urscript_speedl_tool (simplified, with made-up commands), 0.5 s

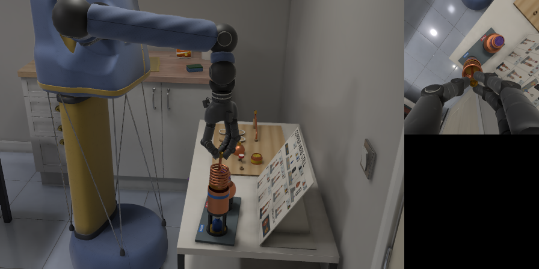R 67 672 1273, 0 100 0, 84 0 55, 5, tips 0 -14 176, 15 13 177, -15 13 178. Base. Camera 994, 1 43 90, 100 -2 0

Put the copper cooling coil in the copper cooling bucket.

speedl(in_tool([0.002, -0.001, 0.031, -0.04, -0.03, 0.00]), a=5)
rq_move(255)
set_thumb([0.000, 0.000, 0.000])
set_index([0.000, 0.000, 0.000])
set_middle([0.000, 0.000, 0.000])
set_base([0.000, 0.000, 0.000])
